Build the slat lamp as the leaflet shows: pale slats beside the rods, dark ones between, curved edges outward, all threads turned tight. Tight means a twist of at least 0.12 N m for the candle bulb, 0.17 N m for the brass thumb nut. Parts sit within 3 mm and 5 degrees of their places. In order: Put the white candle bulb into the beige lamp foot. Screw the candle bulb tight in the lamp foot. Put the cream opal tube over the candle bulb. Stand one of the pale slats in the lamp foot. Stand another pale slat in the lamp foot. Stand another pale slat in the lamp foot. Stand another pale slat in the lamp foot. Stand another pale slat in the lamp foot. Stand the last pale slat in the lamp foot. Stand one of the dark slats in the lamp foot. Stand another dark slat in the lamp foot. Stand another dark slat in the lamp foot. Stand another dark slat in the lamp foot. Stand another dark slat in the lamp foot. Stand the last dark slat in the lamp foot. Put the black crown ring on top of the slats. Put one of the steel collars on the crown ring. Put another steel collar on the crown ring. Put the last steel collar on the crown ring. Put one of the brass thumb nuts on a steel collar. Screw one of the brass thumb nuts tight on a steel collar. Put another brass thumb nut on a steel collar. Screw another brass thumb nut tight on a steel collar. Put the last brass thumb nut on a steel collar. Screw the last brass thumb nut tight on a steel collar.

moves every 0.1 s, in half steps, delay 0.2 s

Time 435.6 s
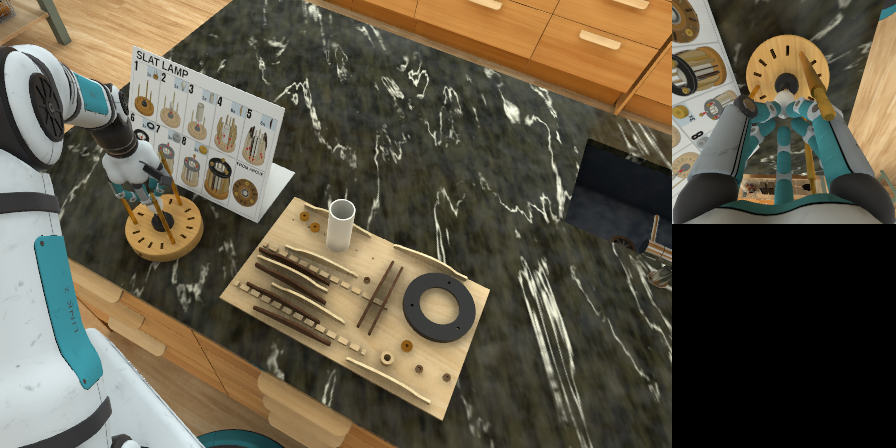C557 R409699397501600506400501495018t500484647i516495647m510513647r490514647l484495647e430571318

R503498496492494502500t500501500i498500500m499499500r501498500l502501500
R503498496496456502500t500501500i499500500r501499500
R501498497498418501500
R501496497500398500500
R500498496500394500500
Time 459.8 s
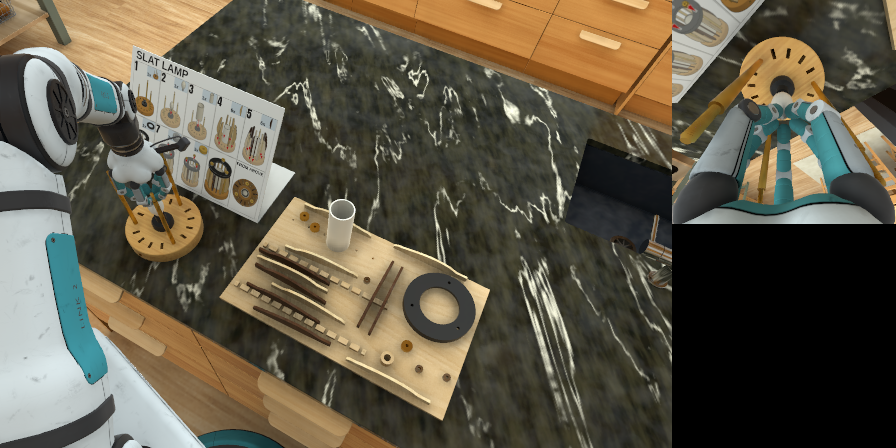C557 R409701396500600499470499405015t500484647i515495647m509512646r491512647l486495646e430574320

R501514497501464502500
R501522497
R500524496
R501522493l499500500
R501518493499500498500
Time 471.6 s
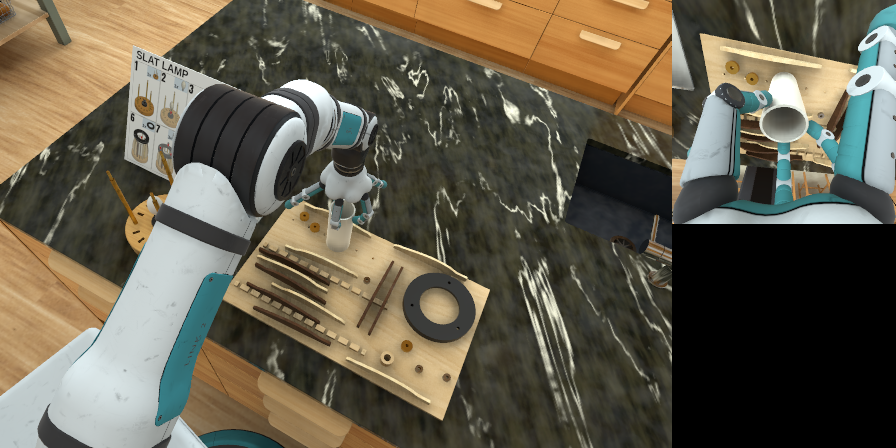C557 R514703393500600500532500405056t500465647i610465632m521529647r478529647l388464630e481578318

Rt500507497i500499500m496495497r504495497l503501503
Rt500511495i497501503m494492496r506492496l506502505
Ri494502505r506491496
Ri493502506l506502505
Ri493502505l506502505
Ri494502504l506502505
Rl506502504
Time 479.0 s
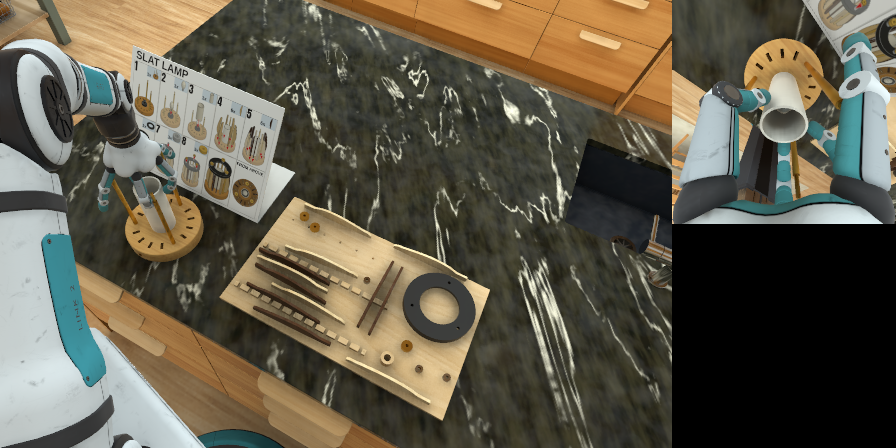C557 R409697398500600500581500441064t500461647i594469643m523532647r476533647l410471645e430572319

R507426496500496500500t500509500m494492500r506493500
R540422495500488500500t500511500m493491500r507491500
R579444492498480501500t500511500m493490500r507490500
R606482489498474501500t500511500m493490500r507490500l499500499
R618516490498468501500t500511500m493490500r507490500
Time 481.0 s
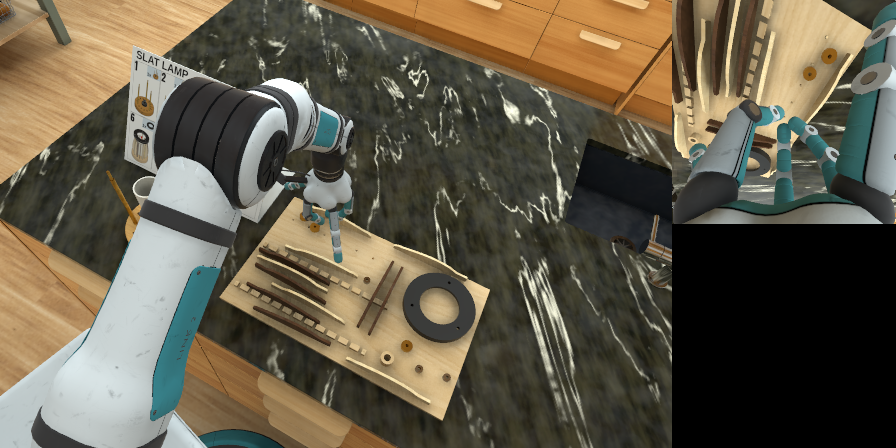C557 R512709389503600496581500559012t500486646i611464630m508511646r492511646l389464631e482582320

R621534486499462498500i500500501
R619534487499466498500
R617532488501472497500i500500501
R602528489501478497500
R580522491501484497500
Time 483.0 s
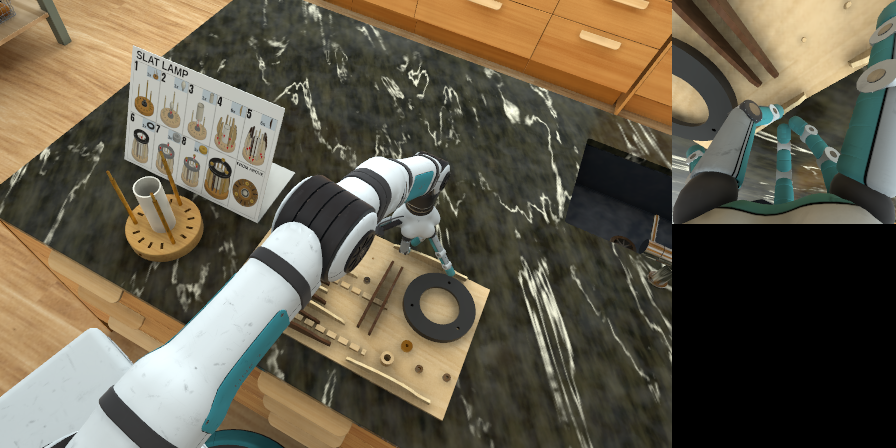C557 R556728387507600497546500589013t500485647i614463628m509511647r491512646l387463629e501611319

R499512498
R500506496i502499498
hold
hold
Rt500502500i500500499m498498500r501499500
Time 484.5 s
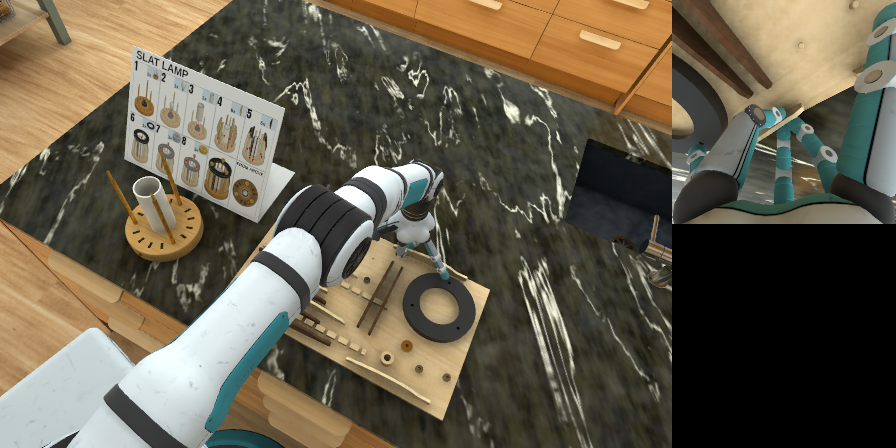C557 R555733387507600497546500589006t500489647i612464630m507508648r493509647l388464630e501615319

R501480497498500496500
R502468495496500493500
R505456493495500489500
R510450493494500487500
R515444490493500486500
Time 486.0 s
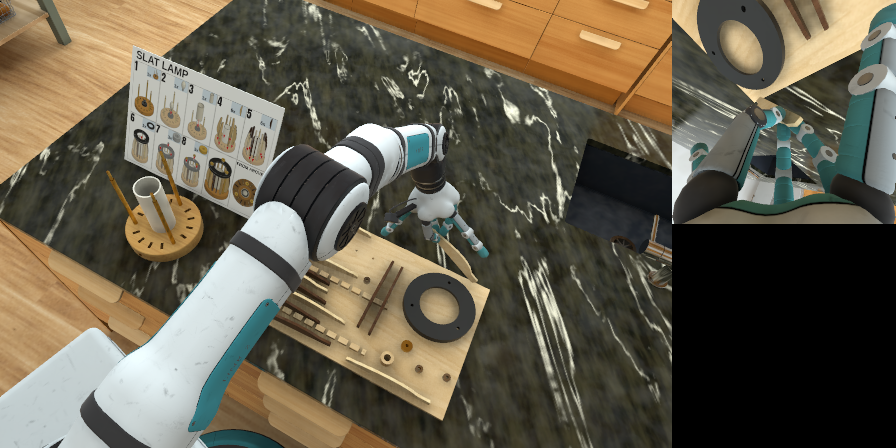C557 R568705381532593483545500589006t500489648i611464631m507508648r493509648l390464632e497597318

hold
Rt500506496m496495497r503497497
Rt500508495i497501503m495494496r504496496l503501503
Ri495502505r504495496l505502504
Ri494502505l506502505
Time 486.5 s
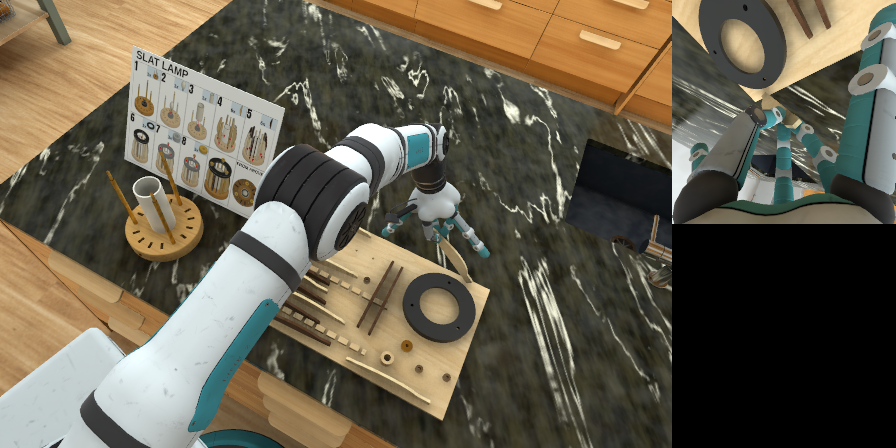C557 R568705381532593483545500589005t500490647i610464632m506508648r493509647l390465632e497597318

Rt500507497i495502504l506502504
Ri497501503l506502504
R499492498l505501504
R501460497502500504500l506502504
R498426496504498509500i499500500l505501503
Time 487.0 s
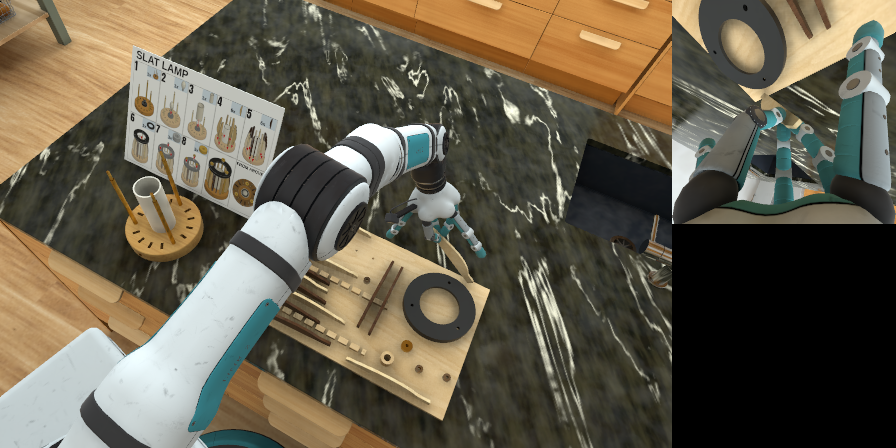C557 R568705381532593483546500589005t500490647i602467639m506508648r493509647l399467639e497596318

R492412493512490523500i498501502l501500500
R482418491517480534500t500507496i497501502l501500500
R470434493518474540500i496501502l502501501
R455452496519472542500i499501501r505496497
R446468496517470543500i498501501l503501502
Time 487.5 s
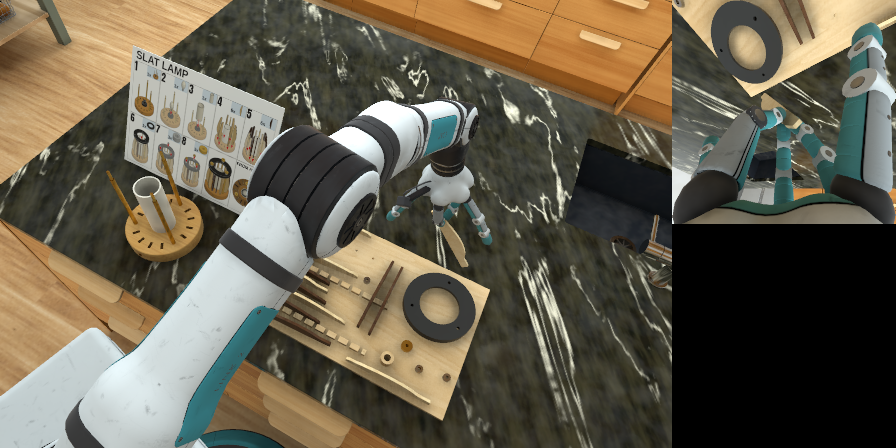C557 R563686381512599496534499594005t500491647i599468640m506508648r493509647l404469641e498581310

R443476493514468542500i497501501
R436482494512466541500i499500500
R430482495511460539500i498500501
R415480496505450538500i497501501
R400478497501440529500
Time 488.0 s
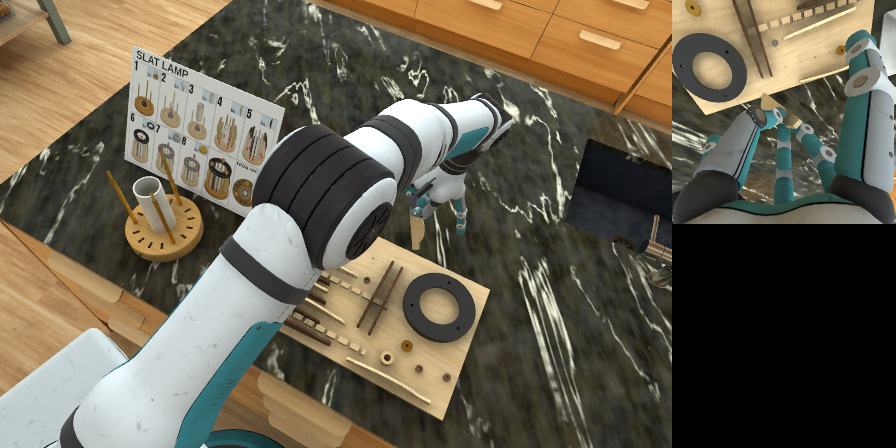C557 R548680381478597507508495600005t500491647i596469641m506508648r493509647l406470643e500578306

R386476497498430514500
R377474497498424501500
R373472497498418496500
R375472496500416496500
R379472496499414494500
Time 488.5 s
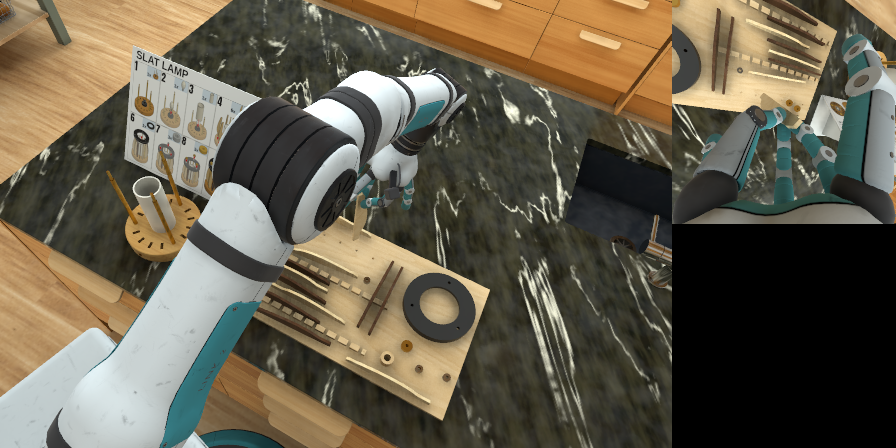C557 R519674380466593488450493586005t500491647i593470643m506508648r493509647l406470643e492574309

R379472496497412495500
R377472495496410496500
R377472495496410496500
R378474494496412496500
R377480492494412496500
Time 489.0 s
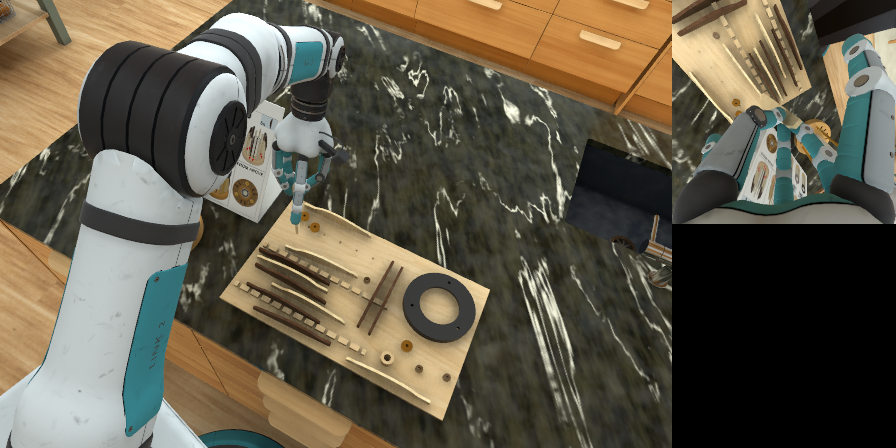C557 R483666379494594466401499513005t500491647i593470643m506508648r493509647l406470643e465562311

R376492493494412496500
R376504493494412496500
R377518490492414497500
R379528491492416497500
R381536490494418496500
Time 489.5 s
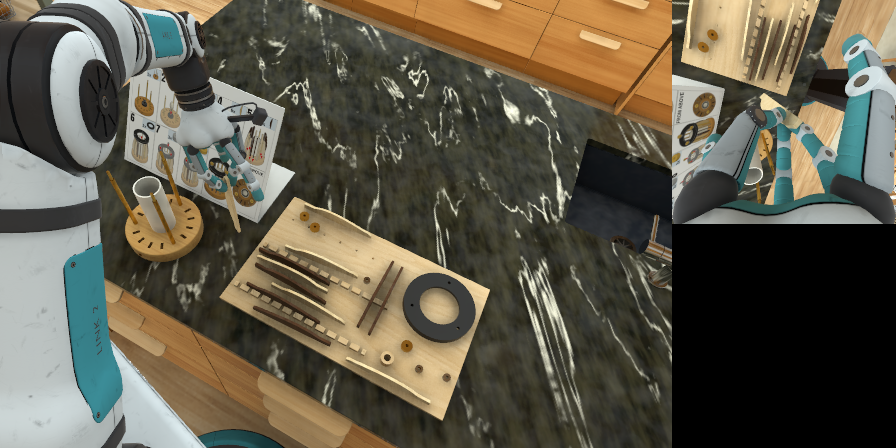C557 R450666378527591469424500435005t500491647i593470643m506508648r493509647l406470643e443558309

R381538490496422497500
R381536490497426499500
R384536491498430501500
R385538490498436501500
R388536491500442500500
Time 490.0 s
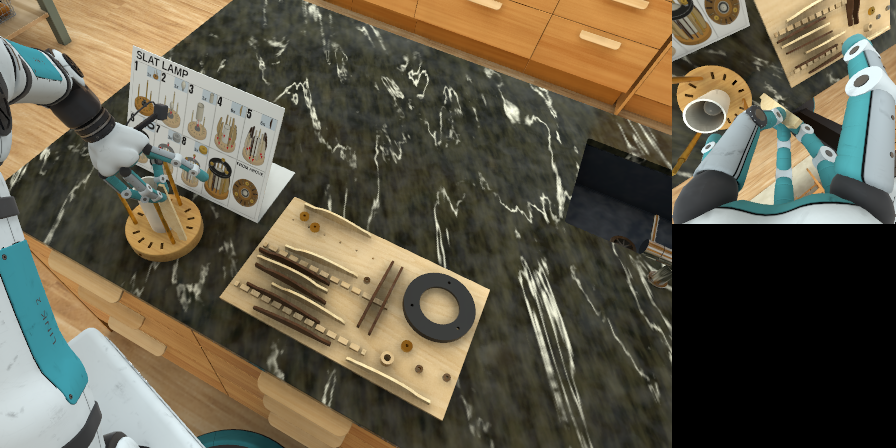C557 R419676378544589492486498401005t500491647i593470643m506508648r493509647l406470643e424560306

R396534498501452502500
R413532510501462502500
R442526527501472502500
R469520540501480502500
R490512543
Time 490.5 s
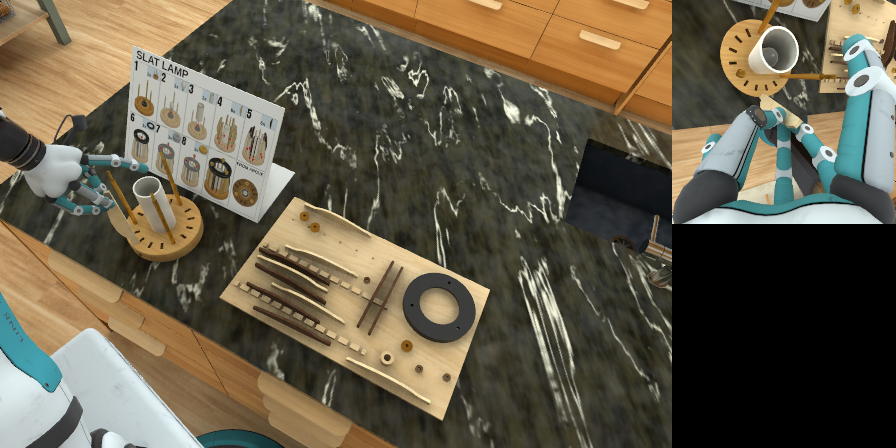C557 R395685379544589509526497403005t500491647i593470643m506508648r493509647l406470643e412566305

R500508536
R503502519
hold
R501498497
hold
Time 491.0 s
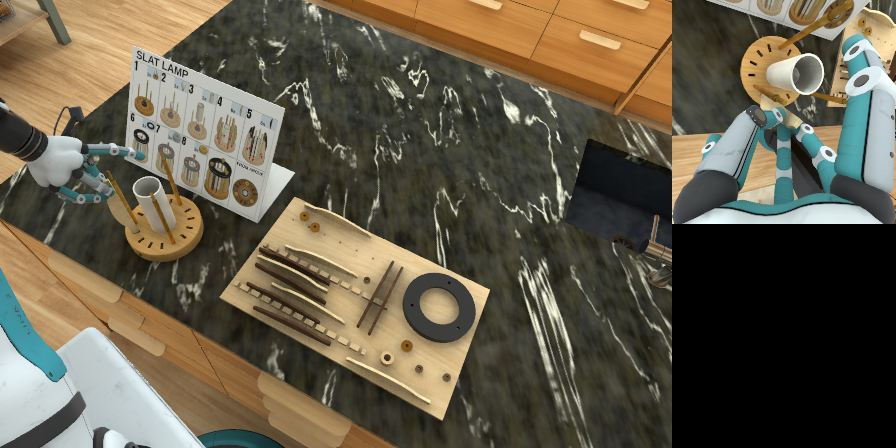C557 R392688388543589512532497405005t500491647i593470643m506508648r493509647l406470643e410572310

hold
hold
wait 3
R504498498
hold
hold
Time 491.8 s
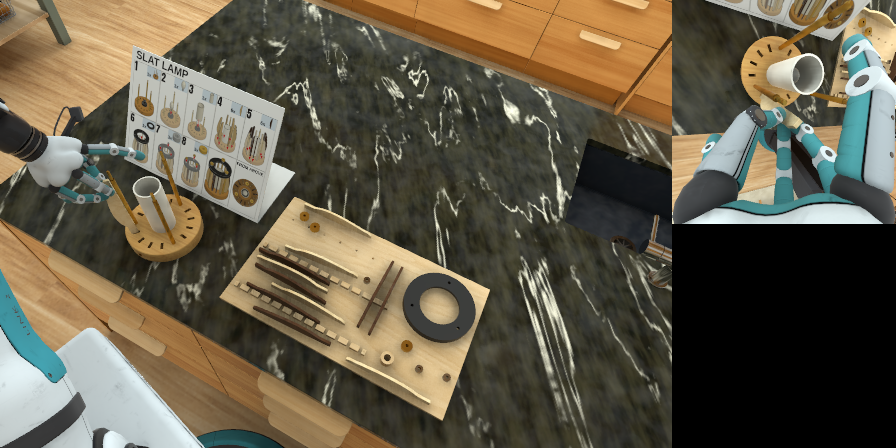C557 R392688388543589512532498405005t500491647i593470643m506508648r493509647l406470643e410572310

hold
R502500499
R502502499
R501504497t500507496r504497498
R501506497
R501506497
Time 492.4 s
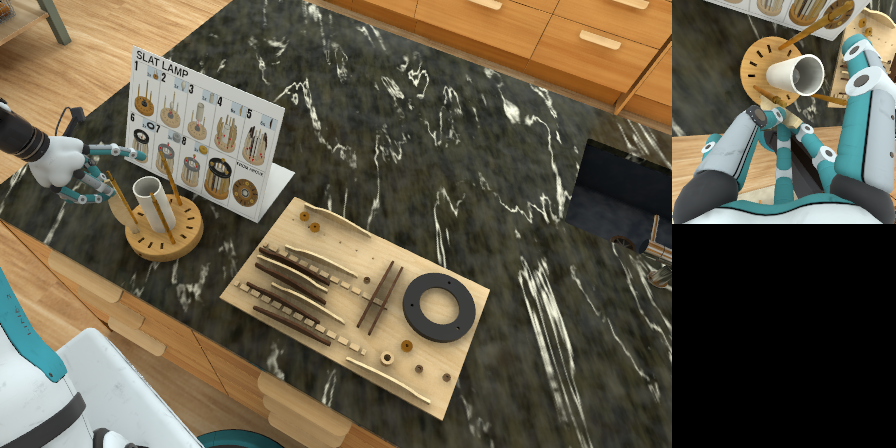C557 R392689389543589512531498405005t500491647i593470643m506508648r493509647l406470643e410573310

R501506497
R501508497
hold
Rr503494497
hold
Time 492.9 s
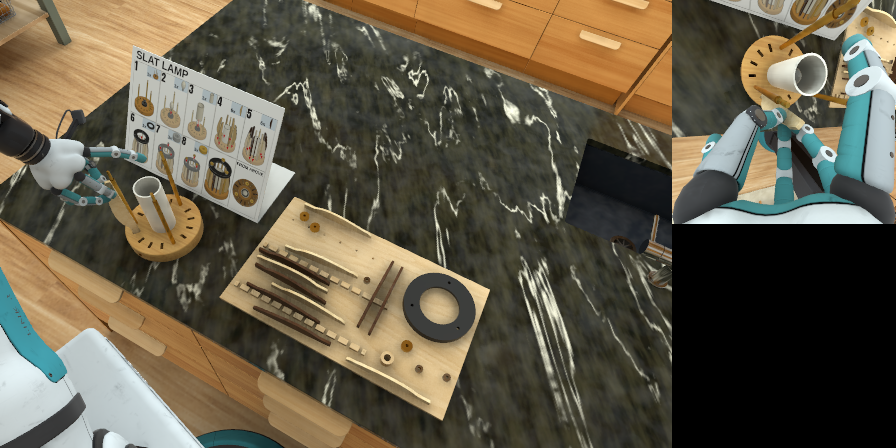C557 R392690389543589512532498405005t500491647i593470643m506508648r494510647l406470643e409574311

hold
hold
Rr504495496
hold
hold
R504492498
R503486496
R501488497
R501494497t500506497r506495497
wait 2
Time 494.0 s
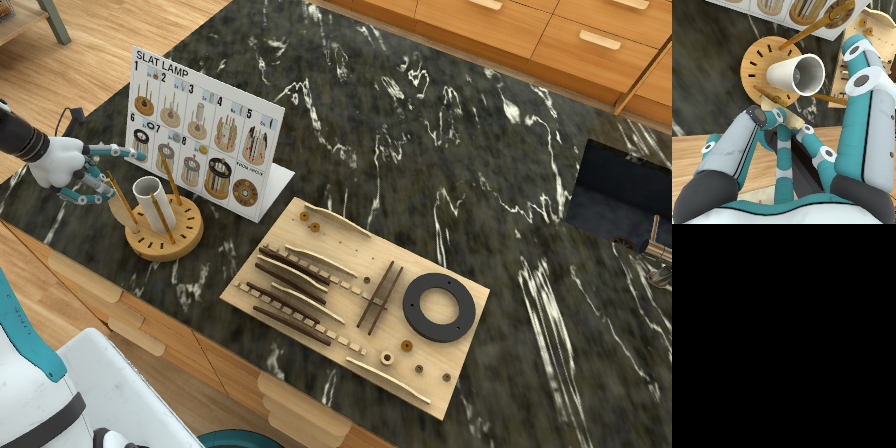C557 R392688389543589512532498405005t500491647i593470643m506508648r493510647l406470643e410573310

hold
hold
hold
R497496499
R493498499
hold
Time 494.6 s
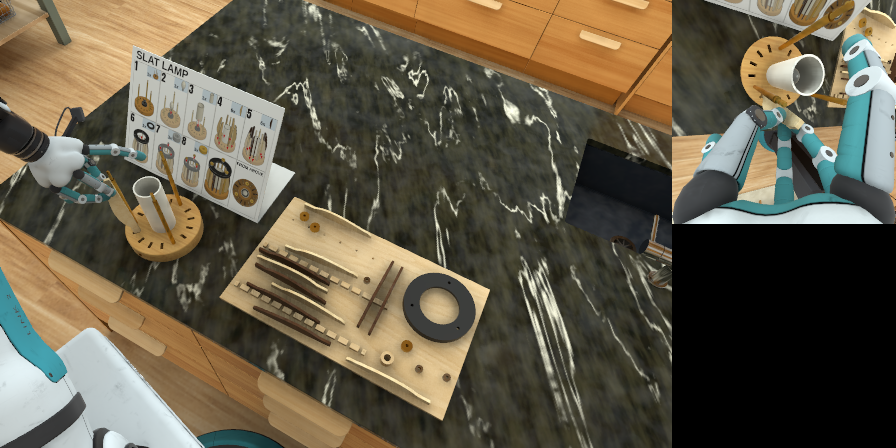C557 R392688389543589512531498405005t500491647i593470643m507508648r494509647l406470643e410573310

R499500498
R501502497
hold
R501504497
R501506497
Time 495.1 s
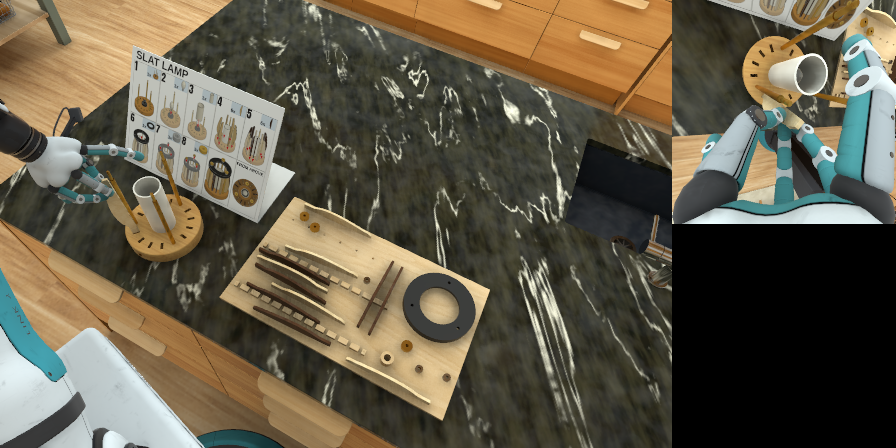C557 R391689389543589512531498405005t500491647i593470643m507508648r494509647l406470643e409574311

R501508497
R501508497
hold
hold
hold
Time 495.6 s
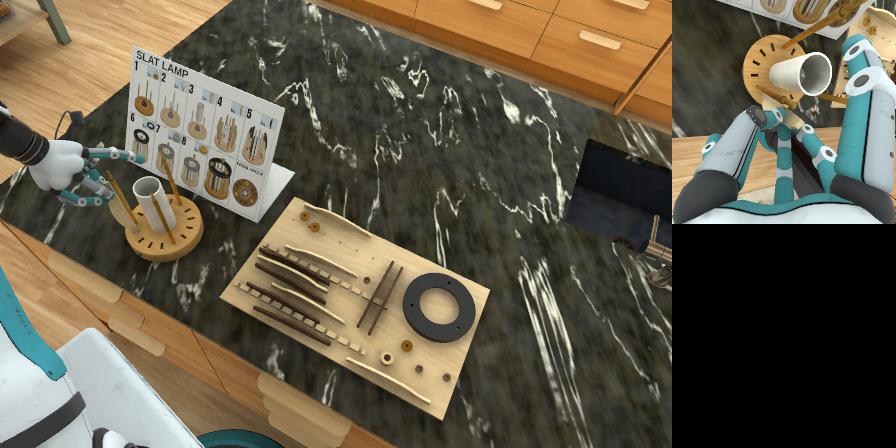C557 R391691389543589512532498405005t500491647i593470643m507508648r494509647l406470643e409575311

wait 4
R507508496501498502500
R511518495500496504500
R511520495501496506500
R507516496501496506500
R505508497t500505497r506496496
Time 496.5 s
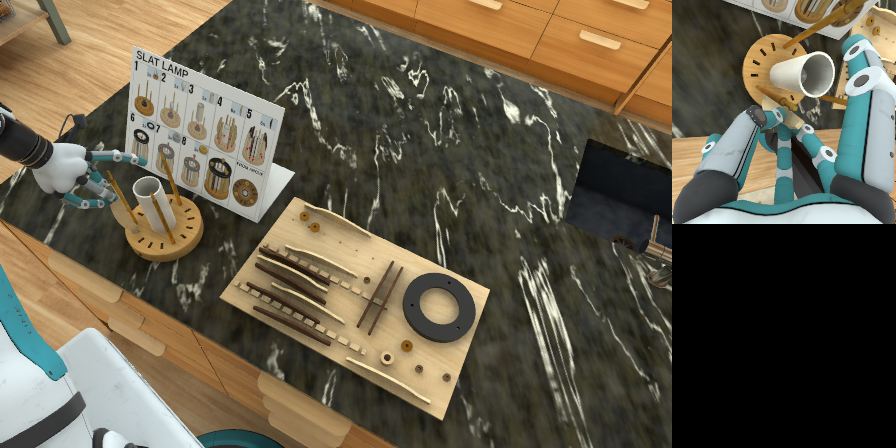C557 R392694388541590513533498406005t500491647i593470643m507508648r494509647l406470643e410574311

R503502496t500504498m496495497r505497497
R501500497t500501499m499498499r502499499
Rt500499500m500501500r499500500
Rr499501500
Rm500501500
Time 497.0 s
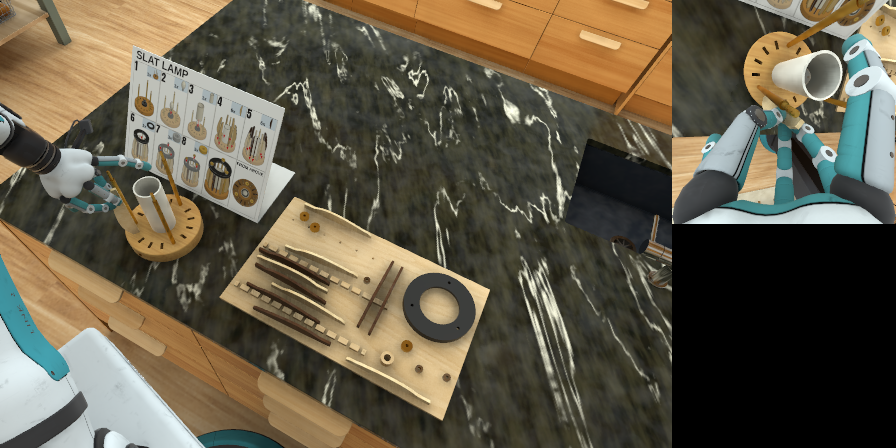C557 R393696388539591514535499406006t500490647i593470643m507508648r494510647l406470643e410574312

Rt500499500m501501500r500501500
Rt500497500m502502500r499502500
hold
Ri507498496m501502499r499501499l494498496
Ri511497494m500501499r500500499l488496492
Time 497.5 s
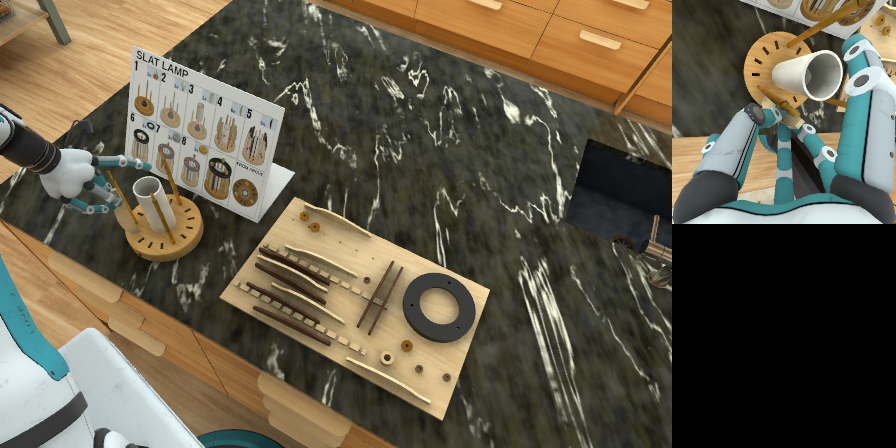C557 R393696388539591514535499406011t500488647i593470643m509510648r492511648l406470643e410574312

Ri515495490m499500499r500499500l487496491
Ri512496491r500499500l488496491
Ri509497493l491497493
Rt500500499l494498495
Ri504499497
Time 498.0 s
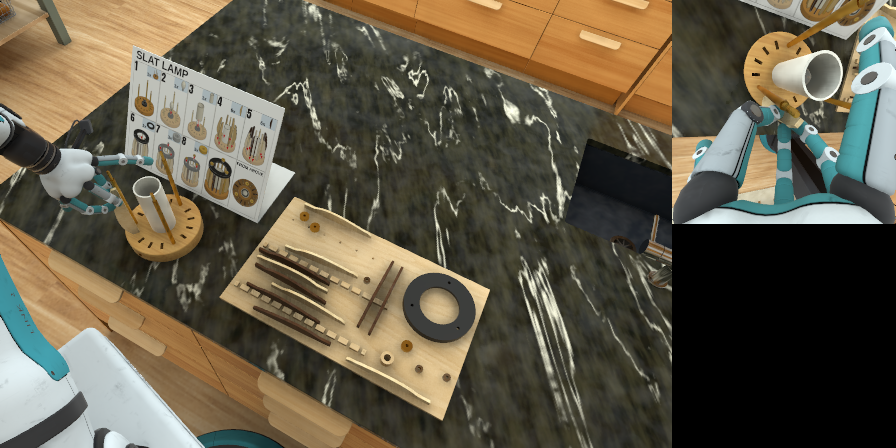C557 R393696388539591514535499406012t500486647i608465633m508511647r492511647l392465634e410574312

R500492496t500499500r499500500l499500498
R490464489500504500500t500499500
R487436478500514500500
R515436450499532503500l498499499
R556458420498552505500
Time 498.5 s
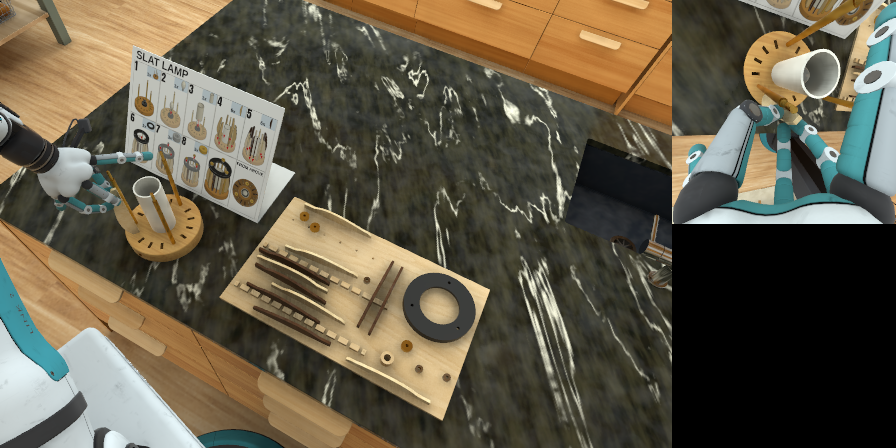C557 R391691387539591513532499405012t500486647i613464629m508511647r491511647l389464630e410571309

R582478410499566507500l500500501
R591492410499576507500l501500501
R594498410501584506500
R593500413501588506500
R591500414502592508500l499500499
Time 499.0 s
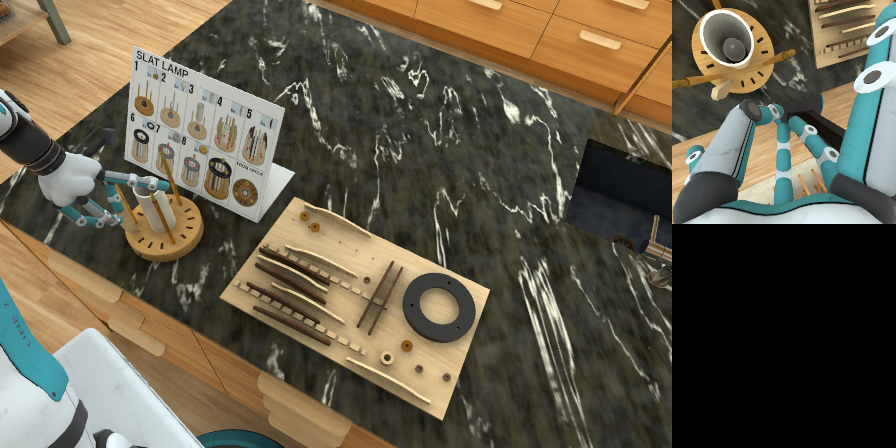C557 R406684368536593495485500401013t500486646i613464629m508511647r491511647l387463629e420559303

R589498415504594507500
R586498417504594504500
R583498420506592504500
R579498422506592504500
R580500424507592501500
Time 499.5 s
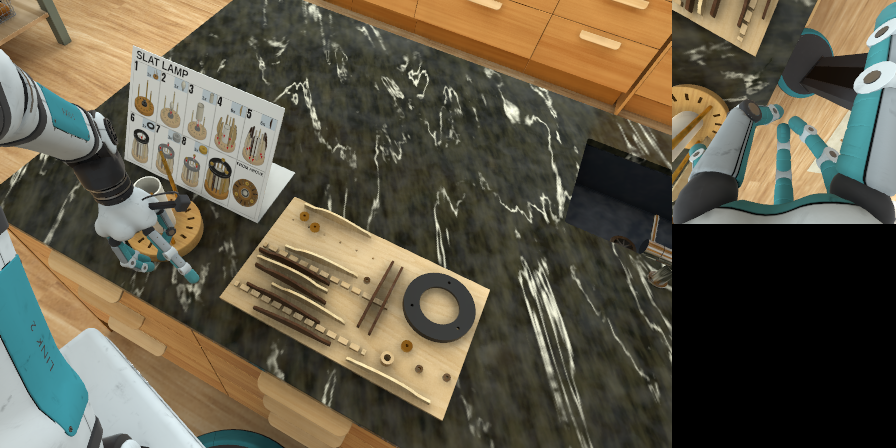C557 R431684343513596474412500453013t500486646i613464629m508511647r491511647l389464631e440546292

R586508435506592499500
R591518450506590499500
R594532473507590496500
R596542494506590495500
R597550510505590493500
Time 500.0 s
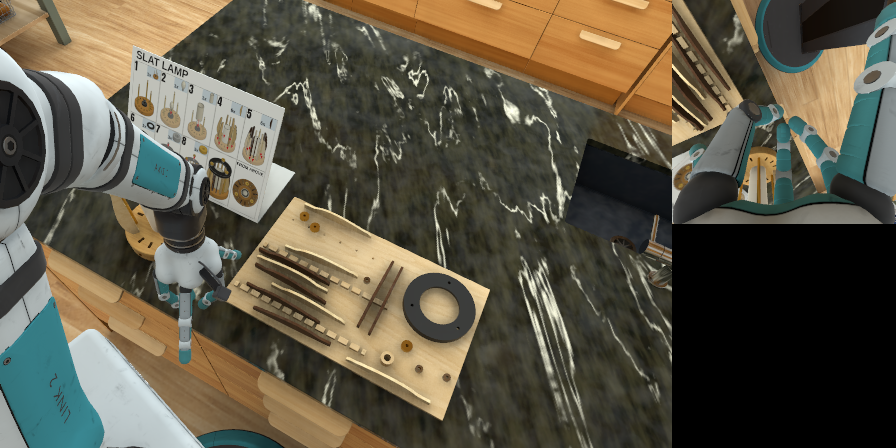C557 R451686327492597478404499529013t500486646i613464629m508511647r491511647l389464631e452541284

R597554519505592493500
R598558525504592491500
R600560526504590489500
R601560528504586489500
R604560528502582490500
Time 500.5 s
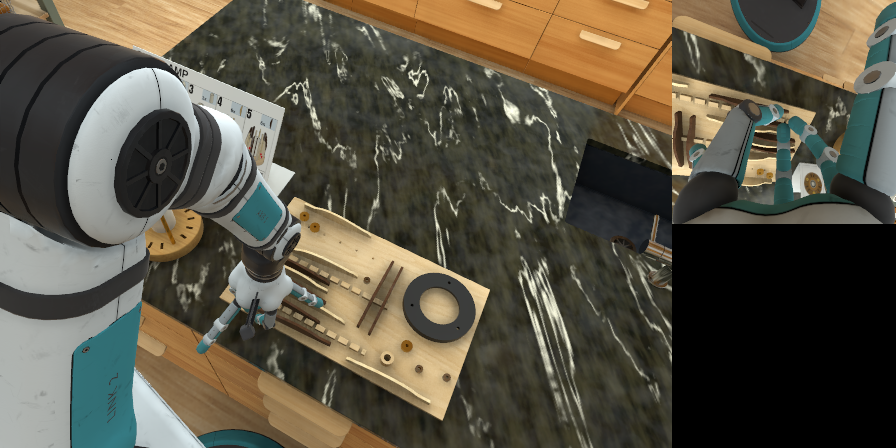C557 R476700331485599494461500592013t500486646i613464629m508511647r491511647l389464631e468547292

R604562528500574491500
R599560528498564492500
R586552524499550494500
R567540518500536496500
R537522511500518496500
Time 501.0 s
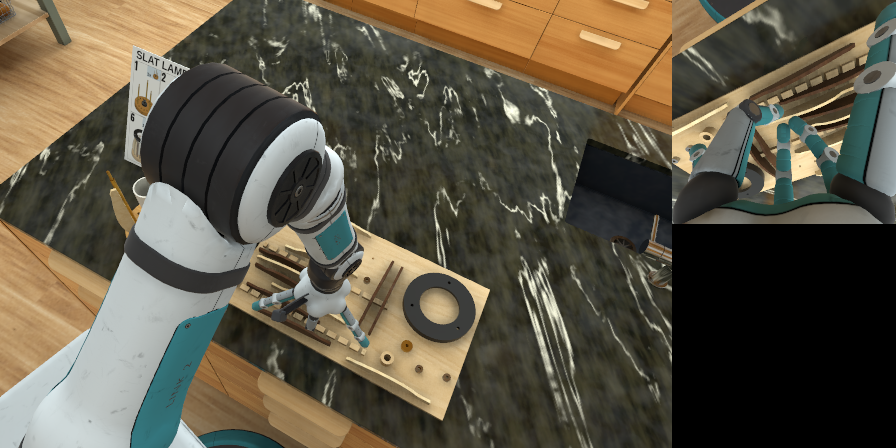C557 R507718339492600502537501593013t500486646i613464629m508511647r491511647l389464631e489565303

R511506504501504497500
R499498498
hold
hold
hold
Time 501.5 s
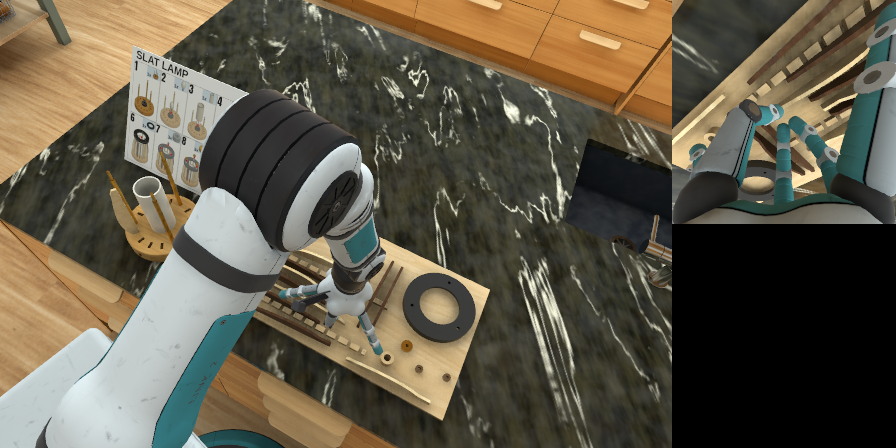C557 R513722341494600503548500588013t500486646i613464629m508511647r491511647l389464631e491568304

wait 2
R490510503
R484522508
R484528508500498500500
R488526504
R494524501
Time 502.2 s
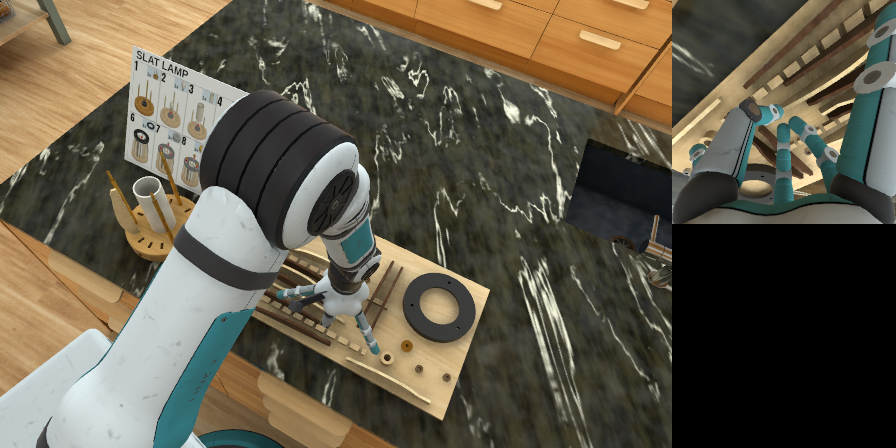C557 R511726343494600503547500588013t500486646i613464629m508511647r491511647l389464631e491571307

R499518498
R501512497
R500506496
hold
hold
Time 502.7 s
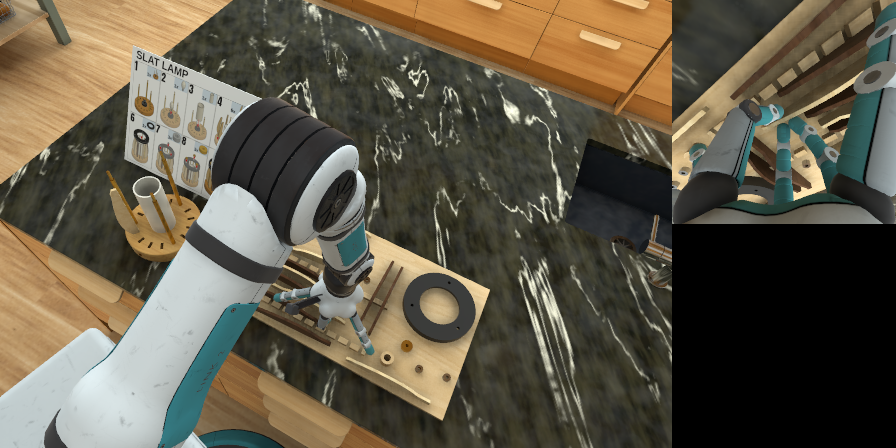C557 R510731343494600503547500588013t500486646i613464629m508511647r491511647l389464631e492575309

Rt500501500m498498499r502498499
Rt500505500m497495499r504496499
Rm497495500r504496500
Rt500505500m497496500r503496500
Rt500501499m499499499r501499499
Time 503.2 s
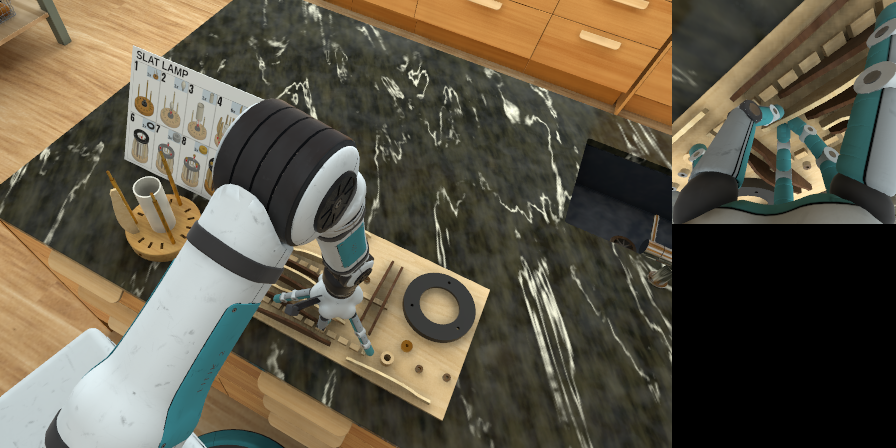C557 R510731343494600503547500588008t500488647i613464629m507509647r493509647l389464631e492575309

Ri498500501l499500499
Ri498500502m499499498
R498500492i498500502l500500499
R496500487
R495504489l499499499
